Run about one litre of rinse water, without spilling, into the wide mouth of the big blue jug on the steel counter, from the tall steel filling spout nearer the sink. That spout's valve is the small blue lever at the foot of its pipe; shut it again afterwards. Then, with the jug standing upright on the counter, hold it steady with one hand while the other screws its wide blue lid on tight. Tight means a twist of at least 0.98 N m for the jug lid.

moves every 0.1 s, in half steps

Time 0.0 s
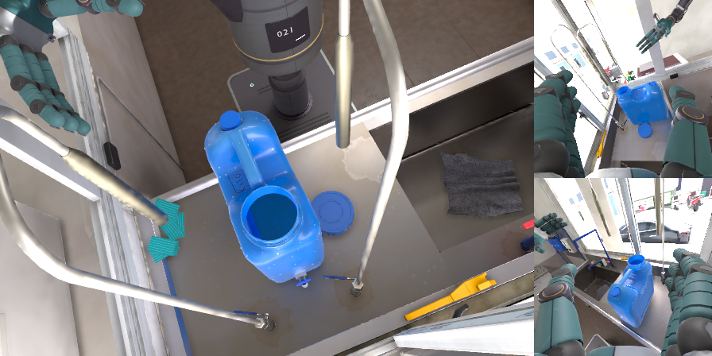C565 R405630366584519449446527421202t500381732i537616735m500616735r463616735e379550489 L558616399415509448456543579202t500620732i537383734m500383734r463383734e572560526

R501496504 L501496504t500499500i500501500m500501500r500501500
R505496503496498503500t500506500i500494500m500494500r500494500 L497502494502496502500t500494500i500506500m500506500r500506500
R511494504493494505500t500511500i500489500m500489500r500489500 L493510479507490503500t500488500i500512500m500512500r500512500
R519494503489492506500t500511500i500489500m500489500r500489500 L488518457513482504500t500489500i500512500m500512500r500512500
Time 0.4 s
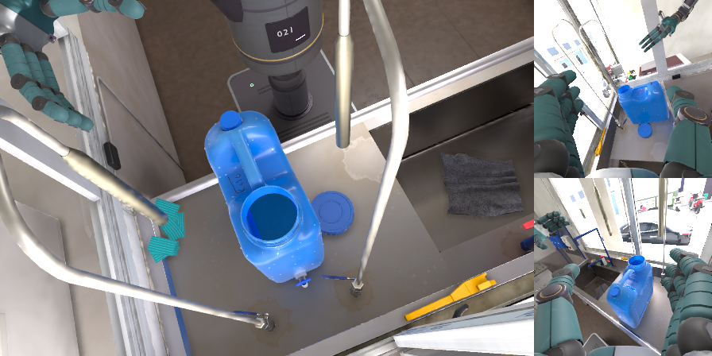C565 R406629366585519450447524419194t500387733i537610735m500610735r463610735e379550489 L558617396416509446453540579194t500613732i537390735m500390735r463390735e572560525

R523492505485488508500t500509499i500489499m500489499r500489499 L487526441519476505500t500491500i500511500m500511500r500511500
R527492506483486511500t500507499i500489499m500489499r500489499 L484532436521470507500t500493500i500511500m500511500r500511500
R529492506482486513500t500506500i500489500m500489500r500489500 L486536435521468507500t500494500i500511500m500511500r500511500
R531492507480484513500t500507500i500488500m500488500r500488500 L489538439521468505500t500494500i500510500m500510500r500510500
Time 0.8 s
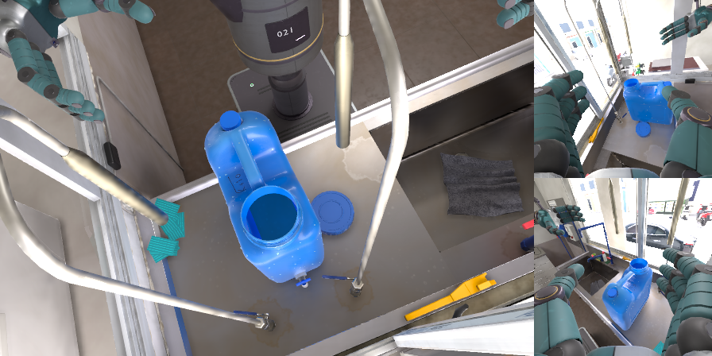C565 R412629366587520456453510412169t500397732i537595734m500595734r463595734e379551488 L555625382427513433438526574169t500603733i537405735m500405735r463405735e569559525

R529494508480484513500t500508500i500487500m500487500r500487500 L493540442521468505500t500493500i500504500m500504500r500504500
R529496508479484511500t500508500i500488500m500488500r500488500 L492540445521466505500t500492500i500503500m500503500r500503500
R527498508479484511500t500509499i500488500m500488500r500488500 L492542449521466505500t500501500i500501500m500501500r500501500
R526498508480484513500t500509499i500488500m500488500r500488500 L493544453523466505500t500495501i500506500m500506500r500506500
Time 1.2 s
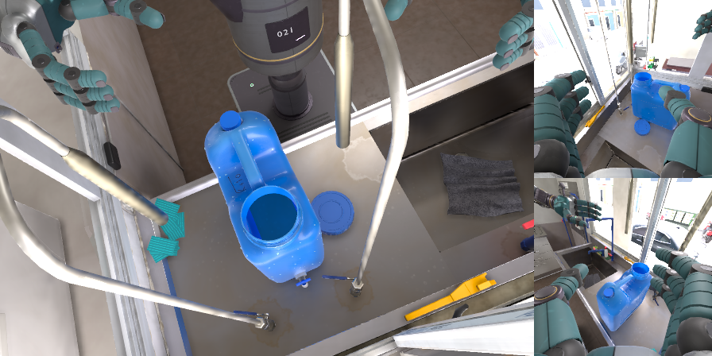C565 R418628368591522464466489407141t500408732i537578734m500578734r463578734e378551487 L554636367443523421420510560158t500597733i537411735m500411735r463411735e567558525

R523500507482484513500t500510500i500488500m500488500r500488500 L495546456523468505500t500497499i500501500m500501500r500501500
R525502506482484513500t500511500i500488500m500488500r500488500 L496546458521468505500t500494500i500502500m500502500r500502500
R525502506480486513500t500512500i500488500m500488500r500488500 L498548460521468505500t500497499i500498500m500498500r500498500
R523504507480486513500t500512500i500488500m500488500r500488500 L497550464523468505500t500499499
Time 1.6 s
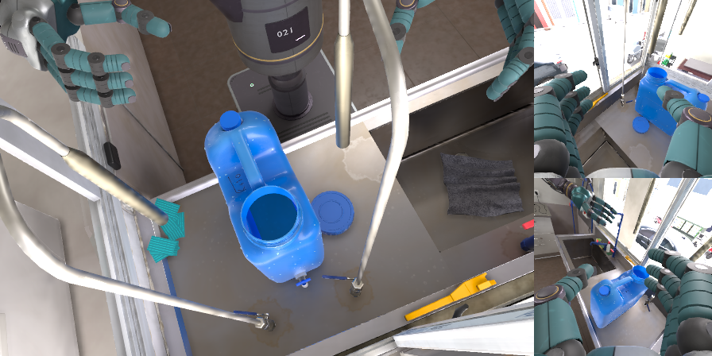C565 R424630369592526471478472407114t500421732i537563734m500563734r463563734e378552485 L553647357459533415409497542150t500591732i537413735m500413735r463413735e565557523

R521504507479484511500t500512500i500488500m500488500r500488500 L496548470523468505500
R519504505480484513500t500511500i500488500m500488500r500488500 L496550474523468507500
R519506503480484513500t500512500i500488500m500488500r500488500 L494552477521468507500
R519508503482484513500t500512500i500488500m500488500r500488500 L495552479521468505500
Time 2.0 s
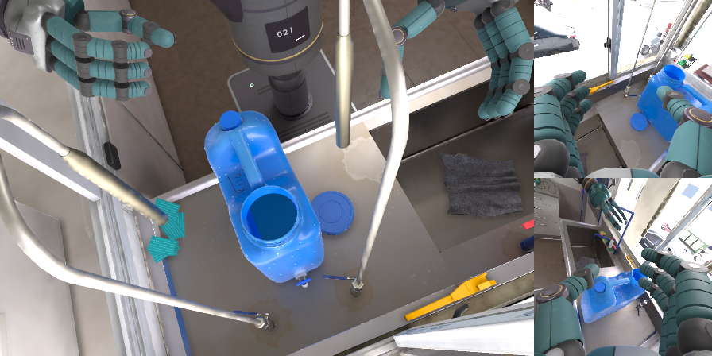C565 R428632370593530478493456410085t500434732i537548735m500548735r463548735e377552483 L553659351476545414403486520151t500591732i537412735m500412735r463412735e563557518

R516510502482486513500t500512500i500488500m500488500r500488500 L493554483521470505500
R514508502480486513500t500512500i500490500m500490500r500490500 L492550487521472505500
R514506502481486511500t500512500i500495500m500495500r500495500 L493548491521472505500
R512508502483488511500t500512500i500497500m500497500r500497500 L493544495519474505500
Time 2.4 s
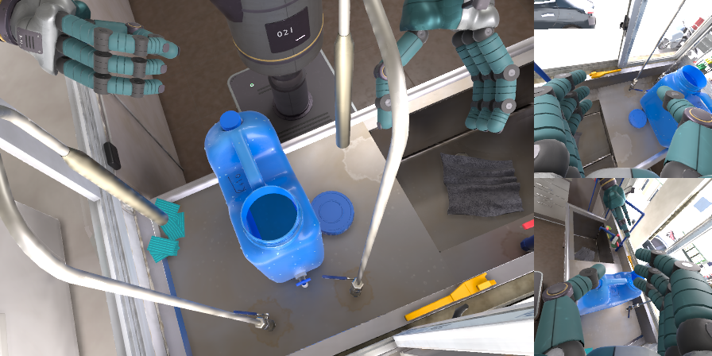C565 R431635369592535483506444417061t500448732i537537734m500537734r463537734e377553480 L552671348491557419402480497151t500591732i537412735m500412735r463412735e559557511

R508506501485490510500t500512500 L490538498517478504500
R506506501487492508500t500507500i500500501m500500501r500500501 L494530501515482504500
R506504501489492508500t500504499i500497500m500497500r500497500 L494526501512482502500
R510506501487490510500t500502500i500499500m500499500r500499500 L494534503515480504500
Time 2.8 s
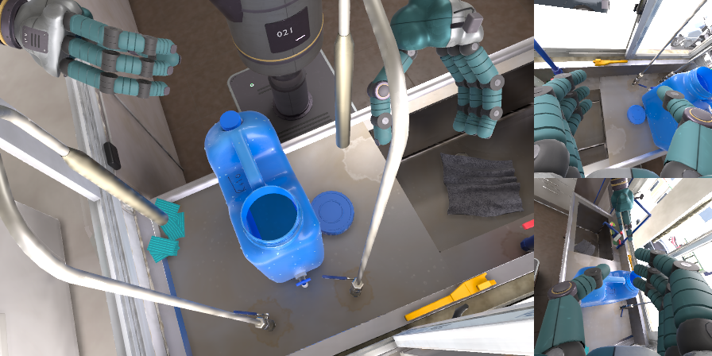C565 R432637369591539486516437424050t500457732i537536735m500536735r463536735e377553479 L550679348498565424404477482151t500591732i537412735m500412735r463412735e549555504

R510508499483488511500 L486538500517476504500
R508512497481486511500t500507499i500497499m500497499r500497499 L484544502519474505500
R505512493482486513500t500502500i500501500m500501500r500501500 L481546505521472505500
R507512493480486513500t500502500i500499500m500499500r500499500 L481548511521470505500
